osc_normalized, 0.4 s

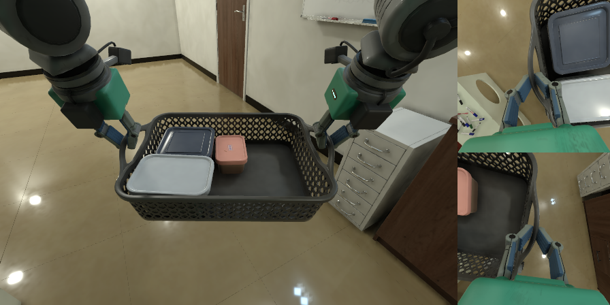R 449 -179 946, 37 2 -93, 0 -100 -2, 7. L 449 183 945, 35 0 -94, -1 -100 0, 6. Base. Head 0 36. Camera 130 -2 1154, 81 0 -59, 0 -100 0

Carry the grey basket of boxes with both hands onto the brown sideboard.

[0.000, 0.000, 0.000, 0.000, 0.000, 0.000, 1.00, 0.000, 0.000, 0.000, 0.000, 0.000, 0.000, 1.00, -0.131, -0.201, -0.352, 0.000, 0.000]
